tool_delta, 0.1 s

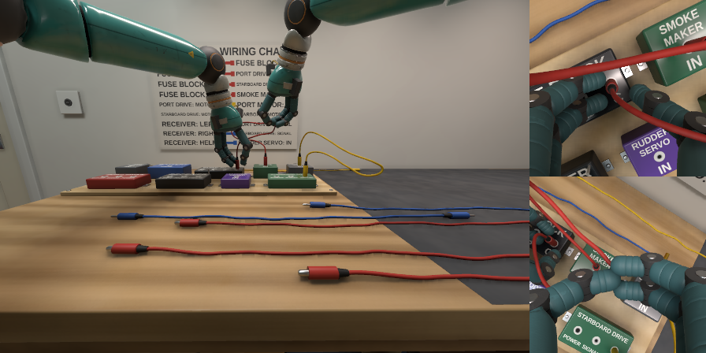R 27 -32 510, -19 82 54, 83 -16 54, 0, tips 0 -6 129, 12 3 130, -12 3 131. L -79 64 504, 20 95 26, 88 -5 -48, 20, tips 0 19 145, 12 -18 146, -12 -17 146. Base. Head 0 13. Camera 125, 0 22 98, 100 0 0

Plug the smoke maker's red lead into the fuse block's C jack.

R500500501t500504497i500498499m500497498 L499499501500500500503t500502500i500499500m500498500 B500500500
